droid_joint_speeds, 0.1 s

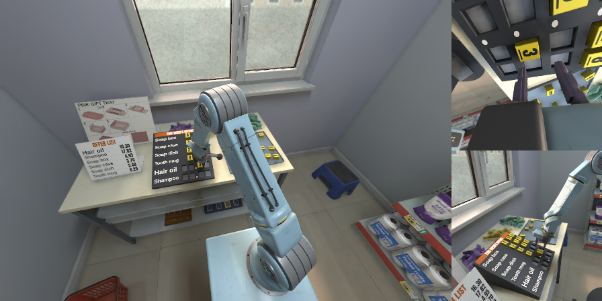R joints -22 41 1 111 -27 20 -50, 552 183 81, 24 -1 -97, 97 -2 24, 41. Torso joints 524. Camera 17 169 731, 67 -14 -73, -21 -98 0

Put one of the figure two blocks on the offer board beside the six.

[0.71, 0.09, 0.33, -0.25, 0.01, 0.32, -0.51, 0.42, 0.000]
